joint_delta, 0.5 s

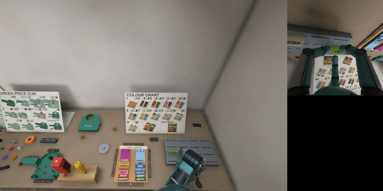R joints 97 8 106 -11 -86 -109, 70 -420 93, 41 -26 -87, 88 35 32, 27, tips 0 -22 152, 19 11 152, -19 11 152. Torso joints 801. Base. Head -55 43. Camera 78 -68 841, 42 -60 -68, -82 -58 0

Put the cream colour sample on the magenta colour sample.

R436570374272747167501t500500500i500501500m500500500 B500500500 E501500
